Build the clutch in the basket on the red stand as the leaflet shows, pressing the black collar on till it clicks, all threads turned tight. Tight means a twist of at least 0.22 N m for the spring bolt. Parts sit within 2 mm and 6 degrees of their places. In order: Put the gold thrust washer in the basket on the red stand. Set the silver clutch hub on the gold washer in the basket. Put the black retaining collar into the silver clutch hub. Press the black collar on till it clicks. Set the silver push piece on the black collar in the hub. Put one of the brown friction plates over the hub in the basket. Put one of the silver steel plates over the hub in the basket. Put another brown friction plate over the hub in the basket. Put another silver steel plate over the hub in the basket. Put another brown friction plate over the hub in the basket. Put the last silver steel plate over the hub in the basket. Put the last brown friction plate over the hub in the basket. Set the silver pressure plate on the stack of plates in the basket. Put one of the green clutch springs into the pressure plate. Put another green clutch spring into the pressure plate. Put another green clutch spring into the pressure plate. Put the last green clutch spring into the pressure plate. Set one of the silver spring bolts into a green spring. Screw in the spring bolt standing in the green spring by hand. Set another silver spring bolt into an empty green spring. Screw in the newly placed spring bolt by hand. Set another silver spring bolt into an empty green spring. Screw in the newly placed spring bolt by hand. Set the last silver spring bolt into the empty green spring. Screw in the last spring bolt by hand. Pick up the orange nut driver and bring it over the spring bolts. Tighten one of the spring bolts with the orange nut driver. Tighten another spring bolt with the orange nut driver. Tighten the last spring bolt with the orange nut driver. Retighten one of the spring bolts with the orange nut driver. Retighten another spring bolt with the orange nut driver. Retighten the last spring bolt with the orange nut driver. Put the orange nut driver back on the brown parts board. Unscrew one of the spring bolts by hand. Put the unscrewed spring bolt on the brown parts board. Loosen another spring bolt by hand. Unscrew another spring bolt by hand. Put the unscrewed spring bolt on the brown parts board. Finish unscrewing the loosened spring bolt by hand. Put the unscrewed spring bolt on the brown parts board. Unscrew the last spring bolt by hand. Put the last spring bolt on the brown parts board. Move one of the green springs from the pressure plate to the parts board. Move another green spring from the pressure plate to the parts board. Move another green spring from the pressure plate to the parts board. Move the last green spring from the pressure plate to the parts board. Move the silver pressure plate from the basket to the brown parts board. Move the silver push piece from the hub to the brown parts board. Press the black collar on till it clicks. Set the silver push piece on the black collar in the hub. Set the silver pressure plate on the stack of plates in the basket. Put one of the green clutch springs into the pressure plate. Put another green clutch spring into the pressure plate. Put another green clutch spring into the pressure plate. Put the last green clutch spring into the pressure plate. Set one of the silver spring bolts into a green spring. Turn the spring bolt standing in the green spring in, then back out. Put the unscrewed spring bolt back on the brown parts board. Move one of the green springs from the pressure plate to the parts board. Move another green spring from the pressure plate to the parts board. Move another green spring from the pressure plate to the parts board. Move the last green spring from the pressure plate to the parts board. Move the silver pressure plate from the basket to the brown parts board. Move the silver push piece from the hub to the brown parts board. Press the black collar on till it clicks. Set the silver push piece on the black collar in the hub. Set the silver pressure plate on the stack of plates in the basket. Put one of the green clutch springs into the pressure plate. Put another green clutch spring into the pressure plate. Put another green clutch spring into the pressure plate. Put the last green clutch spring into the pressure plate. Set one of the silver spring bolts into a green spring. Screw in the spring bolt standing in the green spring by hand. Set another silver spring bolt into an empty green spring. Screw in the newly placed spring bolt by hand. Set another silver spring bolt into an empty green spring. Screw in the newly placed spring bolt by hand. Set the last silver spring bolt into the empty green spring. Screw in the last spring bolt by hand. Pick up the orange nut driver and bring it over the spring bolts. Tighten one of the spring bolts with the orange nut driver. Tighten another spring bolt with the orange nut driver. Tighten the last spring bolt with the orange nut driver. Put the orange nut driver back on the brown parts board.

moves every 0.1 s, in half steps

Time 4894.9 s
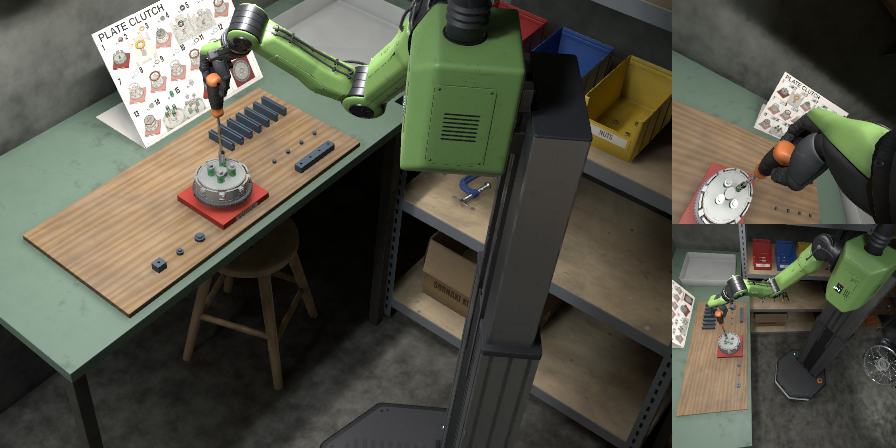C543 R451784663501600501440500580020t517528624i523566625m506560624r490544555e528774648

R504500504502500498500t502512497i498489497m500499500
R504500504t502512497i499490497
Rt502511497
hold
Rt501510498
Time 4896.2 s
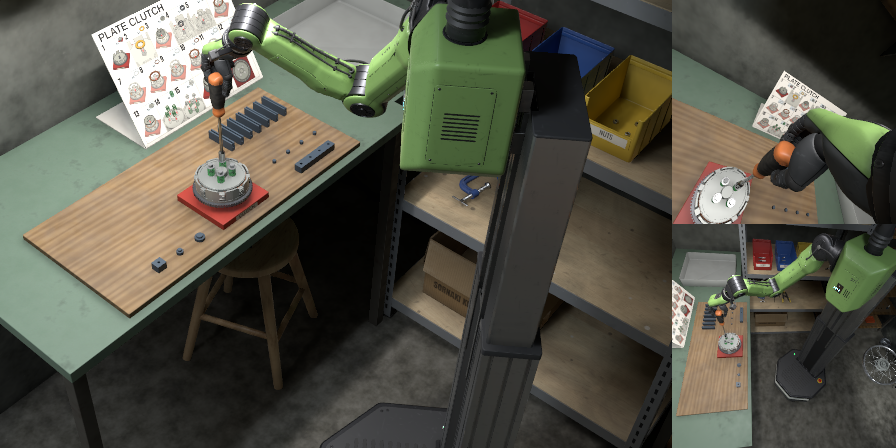C543 R452784664502600502440500580025t516525624i524568626m506562625r490544556e529773648

Rt500493500i500508500m500512500r500499502
Rt500491500i500510500m500515500r500497506
Ri500507500r500497506
Rr500498507
Rt499499500
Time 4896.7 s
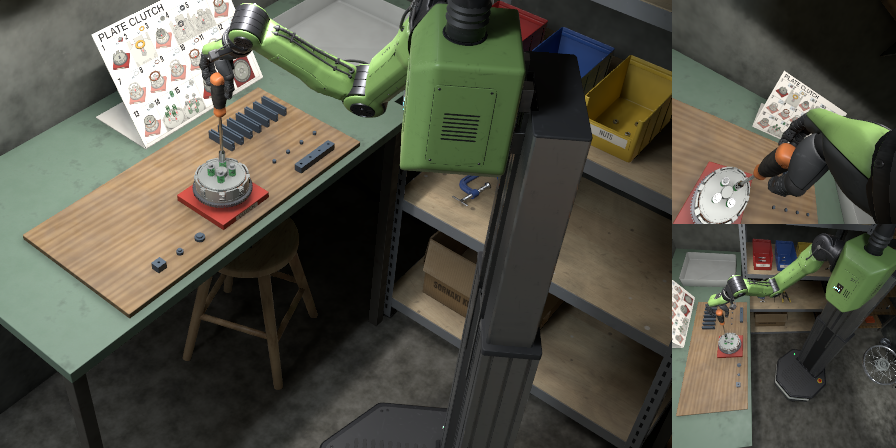C543 R452784664502600502440500580048t516515624i524578626m506578625r490540562e529773648

Rr500500503
Rr500500502
hold
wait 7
R498500498500496500500
R498498496502492498500
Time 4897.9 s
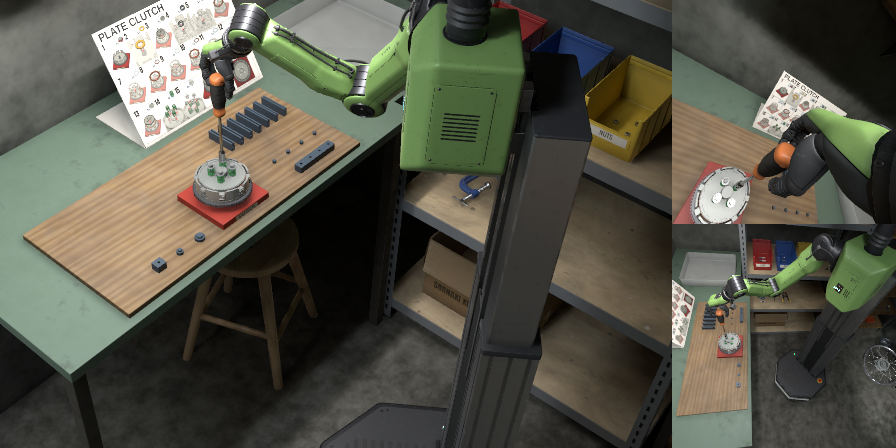C543 R451784664502600502439500580048t515515625i524578626m506578625r490540566e529774648

R496498492504488496500
R493498490504484496500
R491500488504482496500
R491500488506482494500
R494500492504486496500
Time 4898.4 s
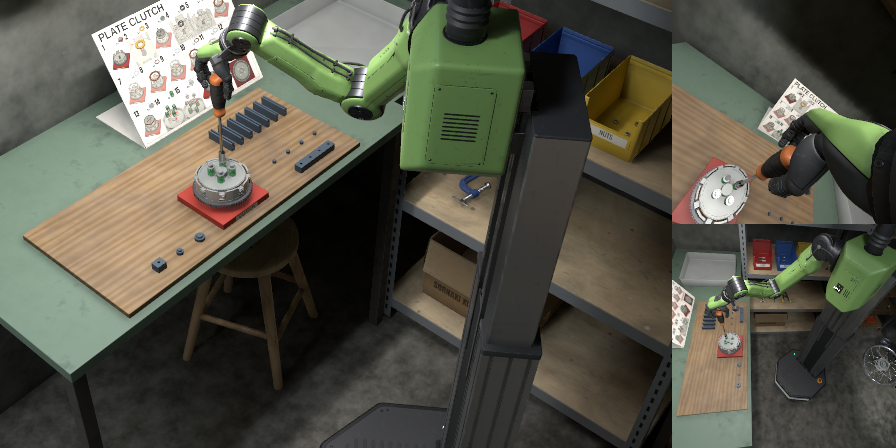C543 R450783662506600506429500570048t515515625i524578626m506578625r490540566e528774646

R496500494504490498500
hold
hold
hold
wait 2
Rt500505500i500495500m500495500
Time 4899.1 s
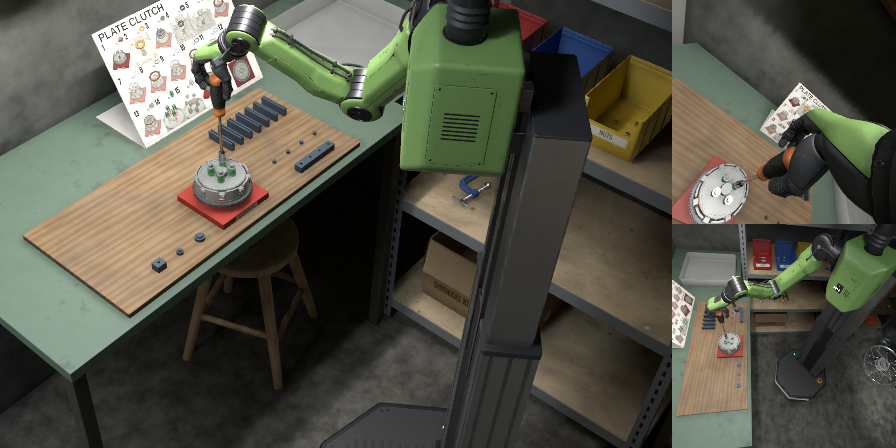C543 R449783662507599508426500567048t515515625i524578626m506578625r490540566e527774646

hold
Rt500505500i500495500m500495500
Rt500505500i500494500m500495500
Rt500504500i500494500m500495500
Rt500504500i500494500m500495500
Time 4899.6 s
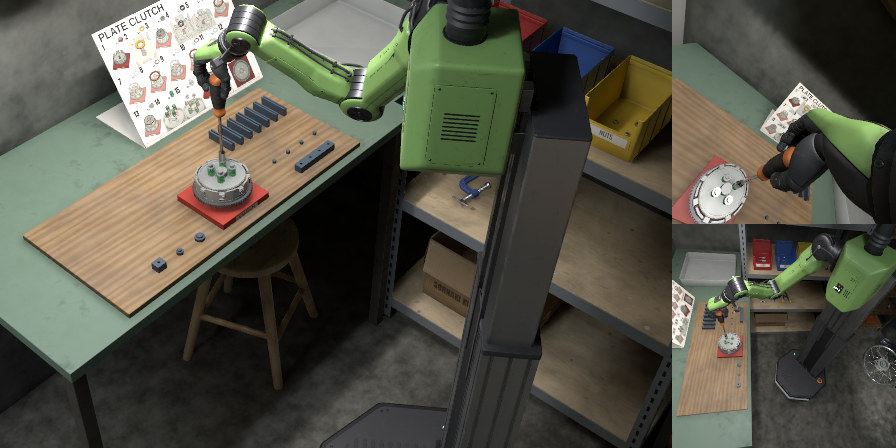C543 R450783662507599508426500567031t515523625i524569626m506569625r490540566e527774646

Rt500505500i500494500m500495500
Rt500505500i500494500m500495500
Rt500505500i500494500m500495500
Rt501508498i499496499m500497499
Rt502526491i498489496m500490495r500500498
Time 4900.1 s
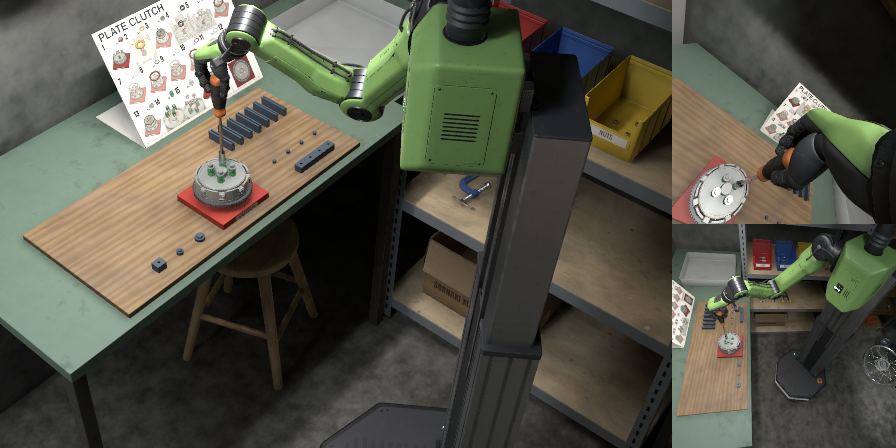C543 R450783662507599508426500567023t515526625i524563626m506566626r490540566e527774646

Rt505541481i497482492m499482491r500500497
Rt505544478i497478490m499479489
Ri496477490m499477489r500500497
Ri495479491r500500497
hold
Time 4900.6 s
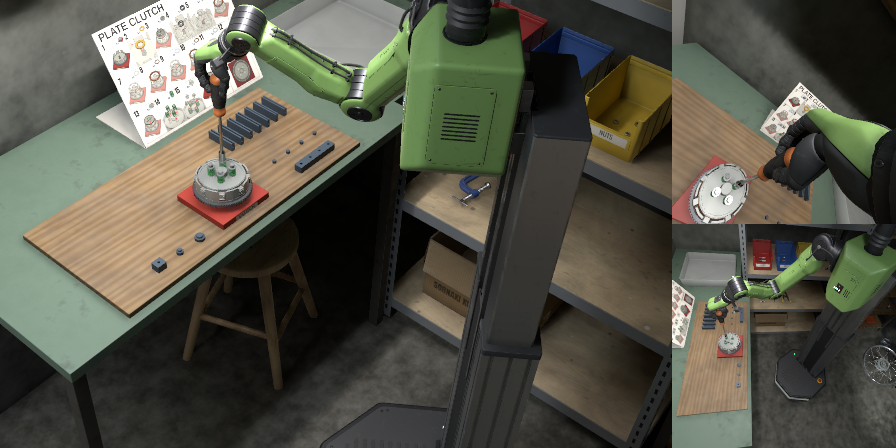C543 R450783662507599508426500567020t514529624i523561625m510566625r490540561e527774646

Rt506540481i497481493m496478490r500500497
Rt506533486i498485495m495482492
Rt507532487i498486495r500501497
Ri497487495m497482492
Rr500501498
Rt506535484i498484494m500480491r500501498
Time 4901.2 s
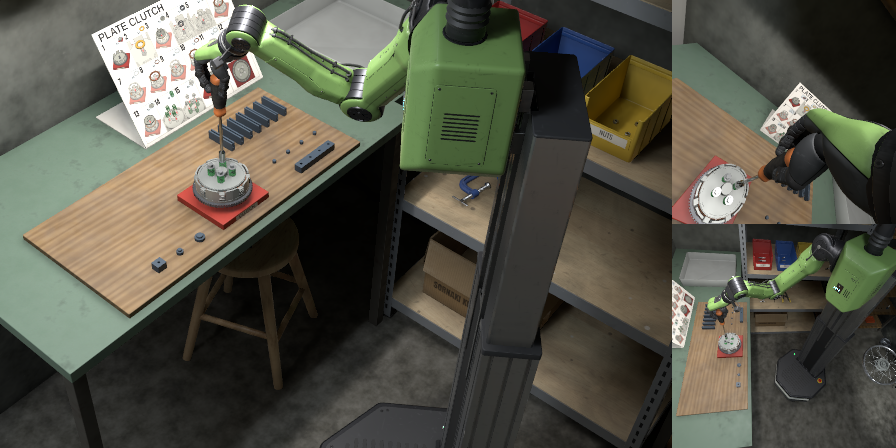C543 R449783661507599508426500567019t515529624i524561625m505566625r490541557e527774646

Rt506539481i497482492m500478489r500501499
Rt506543478i496480491m500476488r500502499
Rt507544477i496479491m499474487
Rt506541480i497480492m497476489
Rt506535485i497485494m496479491
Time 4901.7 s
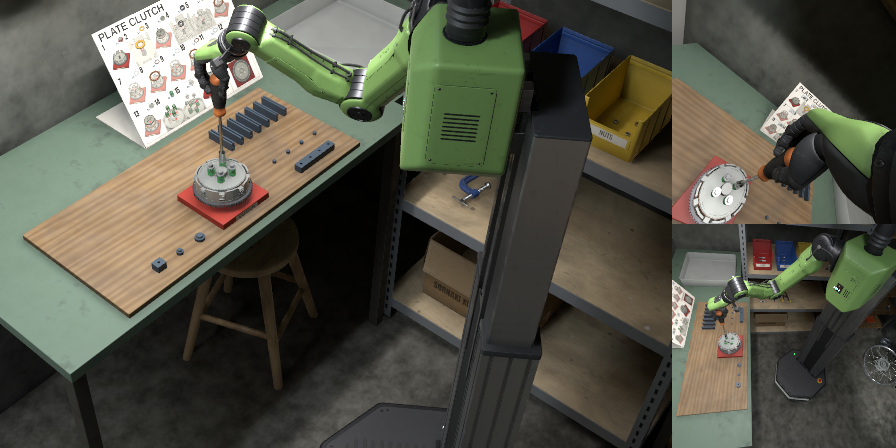C543 R449783662507599508426500567018t515529624i527558625m511566625r490544555e527774646

Rt505533487i495488496m496480492
Rt506534486m494480491
hold
Rt506536484i497486494
Rt507539482i496484493m499477489
R502500500498502500500t508545477i496480491m499474487
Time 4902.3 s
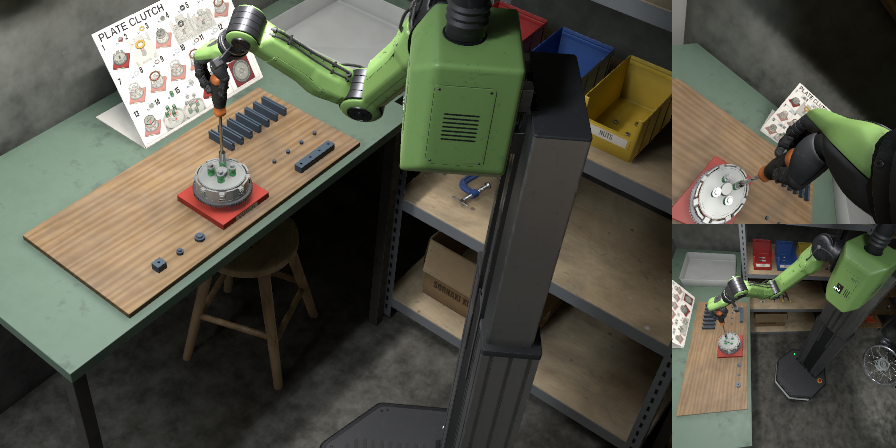C543 R449783661506599508426499567018t514529624i524559625m504565626r490544555e527774646

R502500500498506502500i496481492
R502498502496510502500
R502500504494514504500i495485493m498472485
R502500504494516504500
R504500502494514506500t513544476
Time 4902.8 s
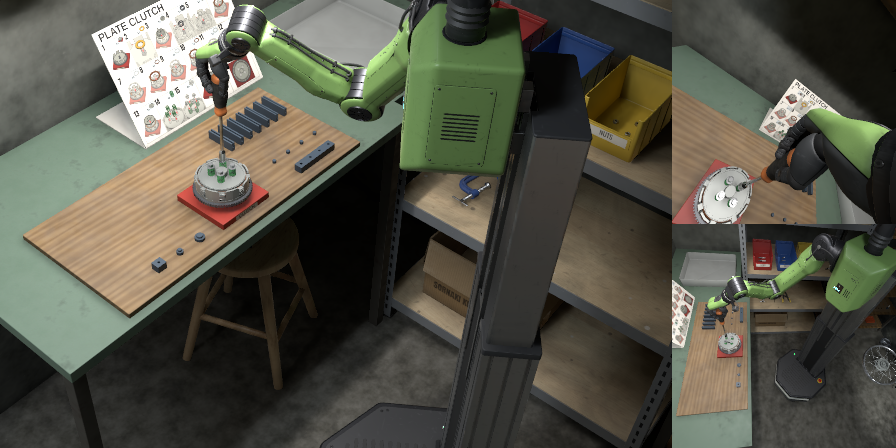C543 R449784662504600504432500573016t510530624i522556624m507566626r490544555e528774646

R504500502494514506500
R502500502494514506500
R502500502494516506500
R502500502494516506500
R502500502494514506500t517544476m498470484
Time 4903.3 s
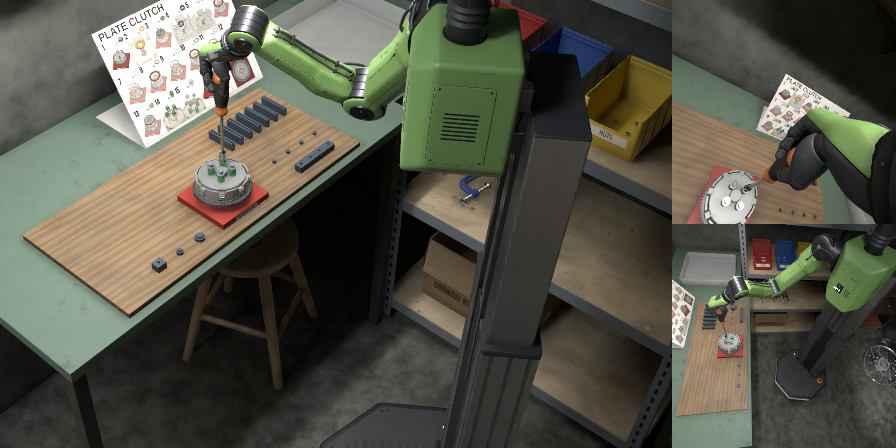C543 R450784662498600499441499581015t508531623i522555624m507567626r490544555e529774647

R502500500494512506500
R502500498496508504500
Rt519545476i499487494
R500500500
hold
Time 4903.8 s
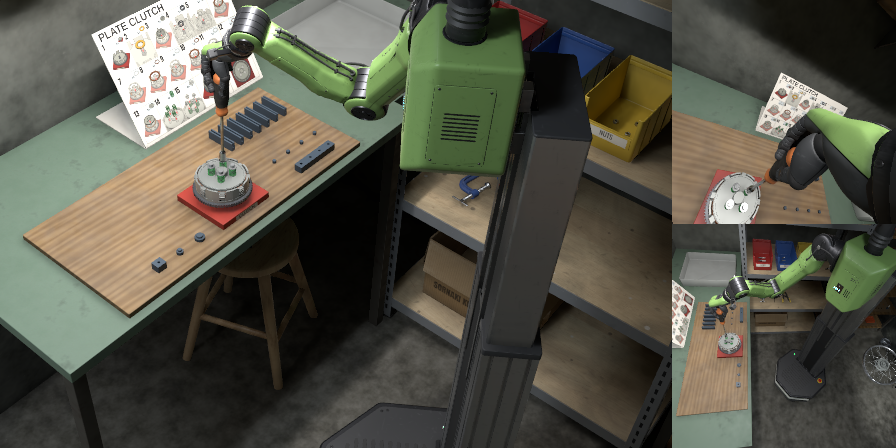C543 R450783662495600498445499583015t511531624i523554624m505567626r490544555e529774647

hold
hold
R498500498500500498500t516539481i498492497m500475489
R498500498500496498500t516533485i498495498m500478490
R496500496502492496500t515529488i498497499m498479491
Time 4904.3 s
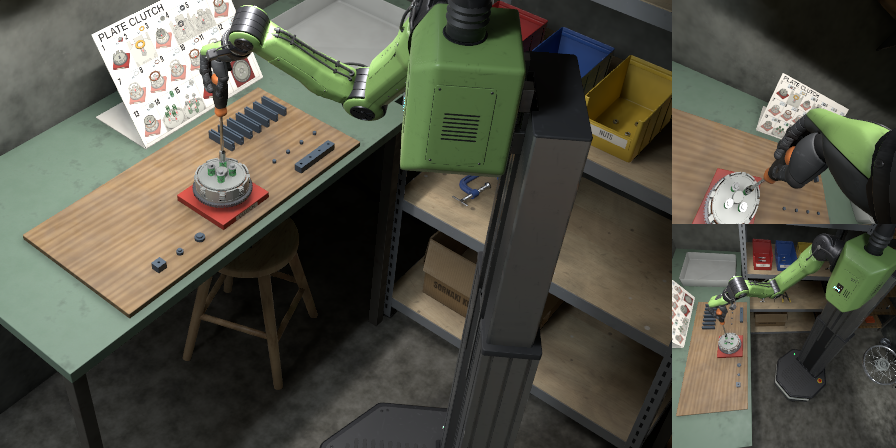C543 R450783661496600498443499582008t520535623i523553624m509564625r490544555e529774647

R496500496504490494500t511525490i498497499
R494500496504488494500t494509496i499492497m499497500
R494500496504486494500t492504499m500503504
R496500496504490496500t493503500i499490497m500504504
Rt494487505i500501500m501508505r500499502
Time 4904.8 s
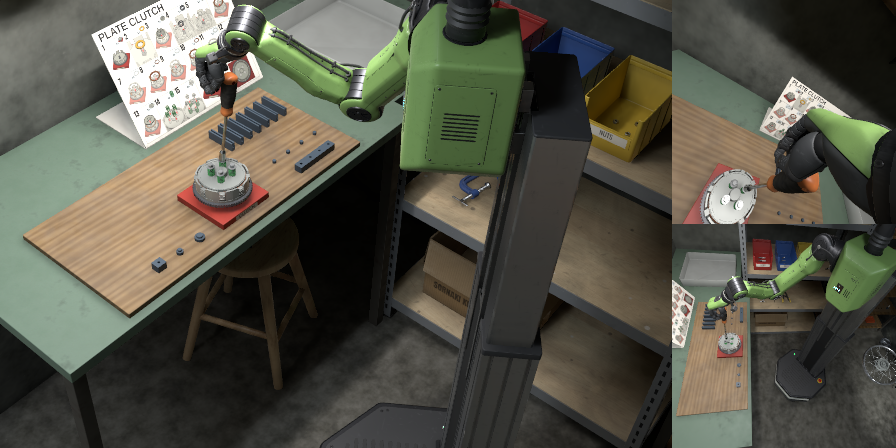C543 R448784661501600501435500576000t520547620i524556625m506551622r490544556e527774646

Rt494492505i500496500m501502504r500497511
Rt496495504
Rm500496501
Rt500504500i500497500m500497500
Rt500507497i499497499m500496498r500500499
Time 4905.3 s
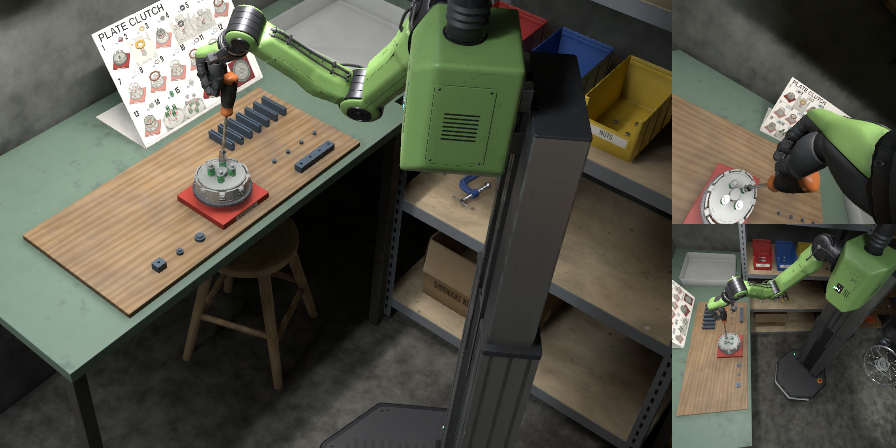C543 R448784661501600501435500576000t515541625i524552625m506551626r490541566e527774646

Rt501514495i498493498m499493497r500500497
Rt502517493i498492497m499492496
Rt501507498i499496499m499496499r500500497
Rt500502500i500499500m500499500r500500497
Rm500499499
Ri499498499r500501497
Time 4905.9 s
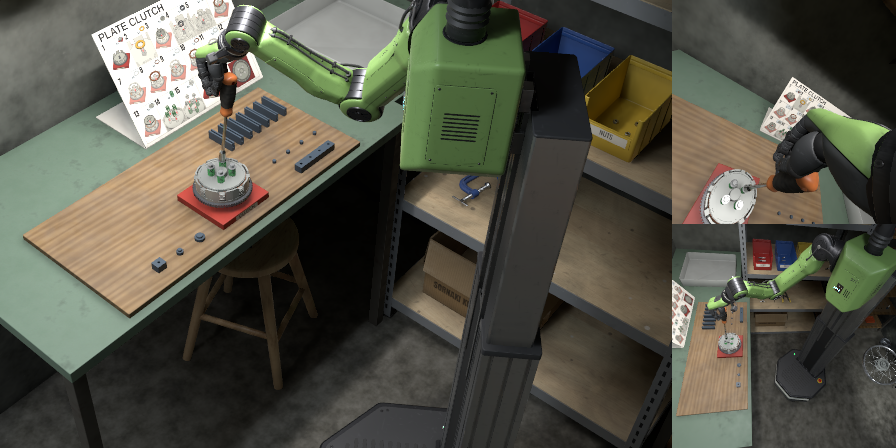C543 R448784661501600501435500576000t515542624i524551626m506551625r490541560e527774646

Rt500504499m500498499r500501499
hold
R498500500500500500500
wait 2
R500500498
hold
Rt500499500i501502501m500503500r500499501
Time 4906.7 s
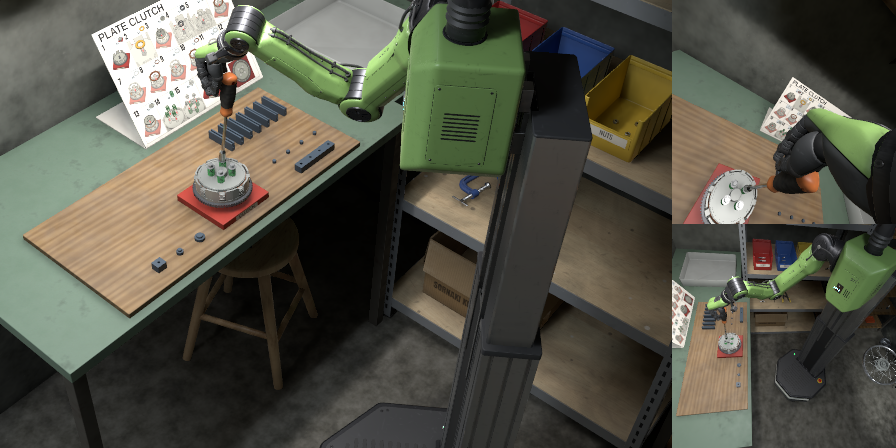C543 R448784661501600501435500576000t515542624i523551625m506551625r490542560e527774646

Rt500485501i502515502m500516501r500499503
Rt500473501i501524501m501523501r500499505
Rt500473500i500523500m500525500r500499505
Ri499517498m500517499r500500503
hold
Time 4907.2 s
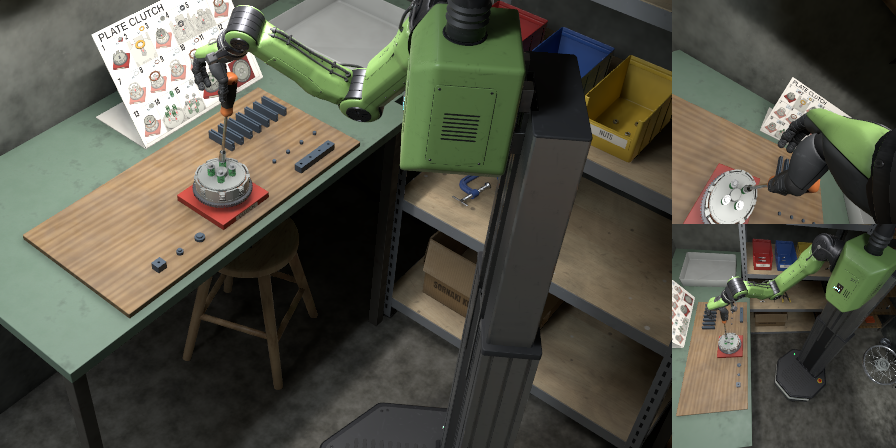C543 R448784661501600501435500576050t515514625i524579626m507580625r490540566e527774646

hold
hold
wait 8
R508500496502498500500
R516498491502496502500
R520498495506494502500
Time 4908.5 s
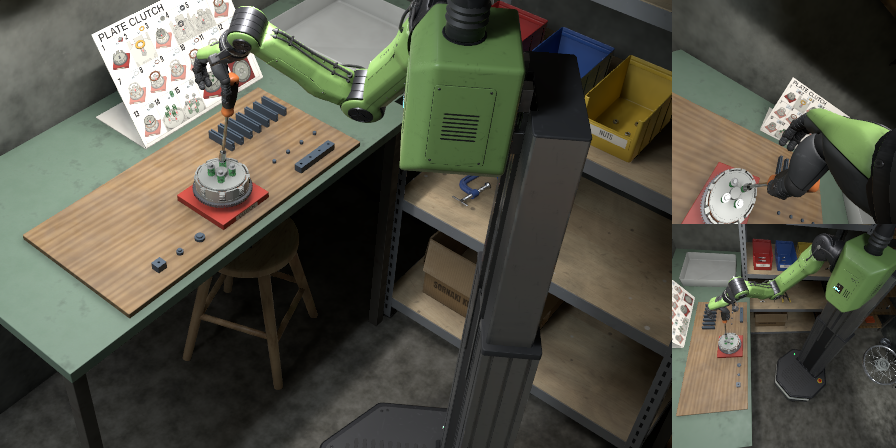C543 R450784660501600502434499575054t515512625i524581625m507581625r490540566e529775646

R520498503508494502500
R521500509508494500500
R519502511508494498500
R515502511508494498500
R513502511508496498500
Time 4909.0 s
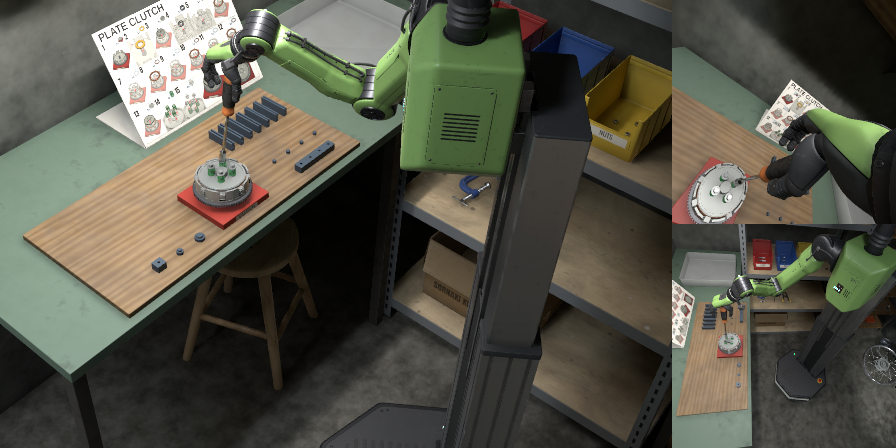C543 R455784662501600509430494571054t515512625i524581625m507581625r490540566e534775649

R508500508
R504500502502498500500
hold
hold
hold
R500500500500498500500
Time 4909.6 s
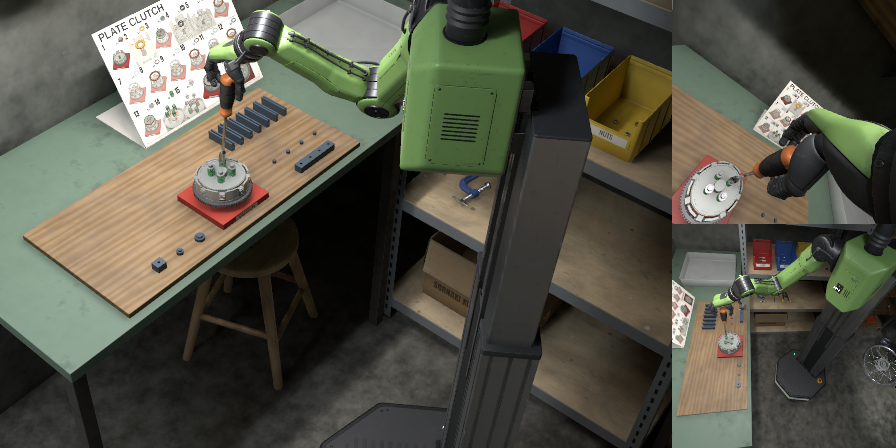C543 R456784663501599511429493570054t515512625i524581625m507581625r490540566e536775650

R500500498502496500500
R500500498502494498500
R500500498504494498500
R498500498504494498500
R498500498504492498500
